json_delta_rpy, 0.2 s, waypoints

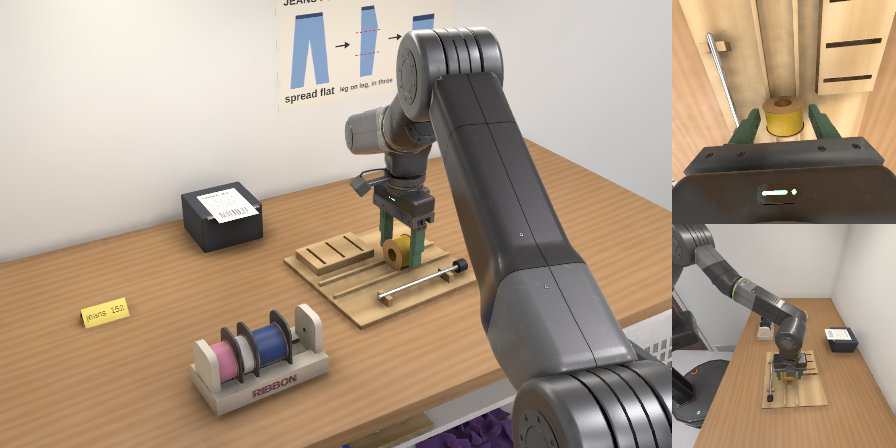R 459 -580 43, 0 0 -100, 87 -50 0, 70. Camera 60 507 737, 38 -79 -49, -90 -44 1

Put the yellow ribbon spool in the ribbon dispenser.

{"arm": {"position": {"x": 0.0, "y": -0.3, "z": -0.3}, "grip": 0.27}}
